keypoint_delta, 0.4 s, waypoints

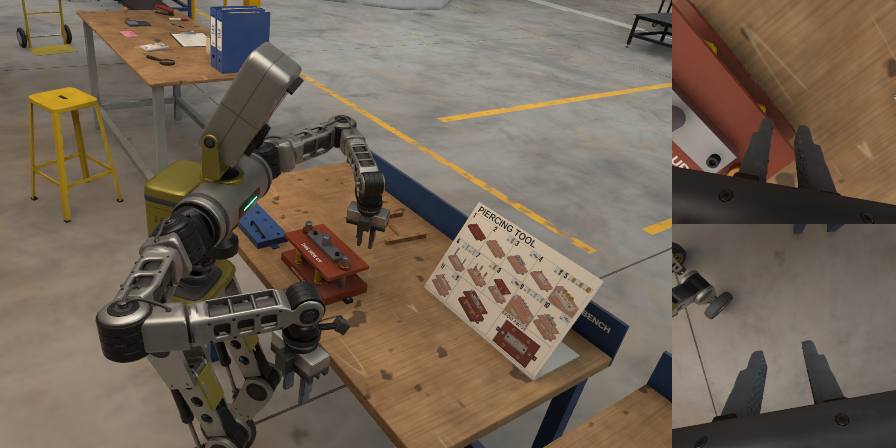R 11 840 777, 0 100 0, 68 0 -73, 35. L 176 888 1392, 5 99 15, 95 0 -31, 22. Base. Camera 1032, 5 51 86, 99 -10 0

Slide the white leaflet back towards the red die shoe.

R501500500500500500500500500 L500500501500500500500500500 B500500497
